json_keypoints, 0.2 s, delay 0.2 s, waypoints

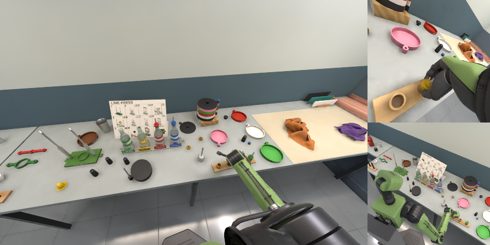R 424 -437 51, 0 0 -100, 56 -83 0, 25, tips 15 26 124, 24 66 125, 6 66 125, -10 40 65. Base. Camera 129 -25 783, 69 -22 -69, -30 -95 0
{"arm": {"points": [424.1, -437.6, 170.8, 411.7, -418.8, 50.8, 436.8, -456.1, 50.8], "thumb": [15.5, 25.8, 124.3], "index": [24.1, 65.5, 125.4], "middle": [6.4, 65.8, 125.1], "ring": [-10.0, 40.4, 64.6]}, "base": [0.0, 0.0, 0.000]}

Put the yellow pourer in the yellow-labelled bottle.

{"arm": {"points": [426.4, -435.6, 200.8, 417.5, -423.0, 80.9, 434.0, -448.0, 80.8], "thumb": [18.4, 58.5, 110.8], "index": [21.4, 47.5, 119.4], "middle": [5.0, 48.6, 117.9], "ring": [-10.0, 40.4, 60.4]}, "base": [-0.1, 0.0, 0.000]}
